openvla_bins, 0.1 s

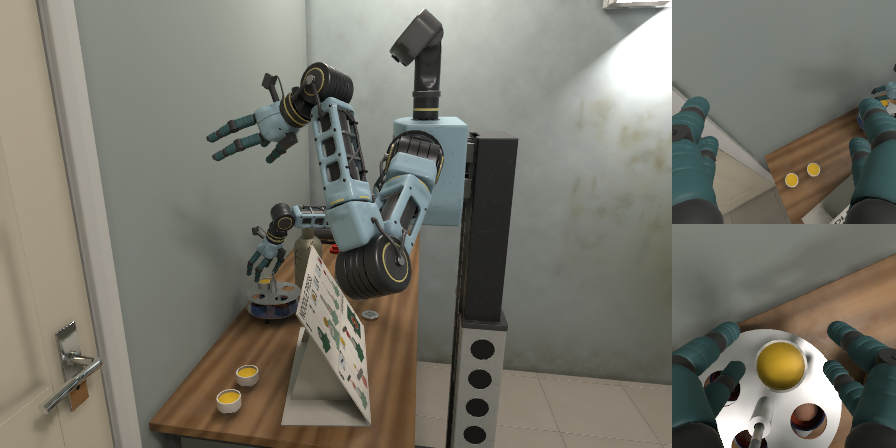R -243 156 1494, -36 80 48, 55 -23 80, 67, tips 19 -42 131, 19 42 131, -19 42 131, -19 -42 131. L -177 -146 872, -74 36 57, 59 -7 80, 112, tips 19 66 131, 19 -66 131, -19 -66 131, -19 66 131. Base. Camera 684, -1 -96 -28

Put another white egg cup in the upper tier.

133 110 132 131 129 133 155 128 128 128 128 128 128 128 128 128 128 128 128 128 128 128 128 128 128 255 128 128 128 128 128 128 128 128 128 128 128 128 128 128 128
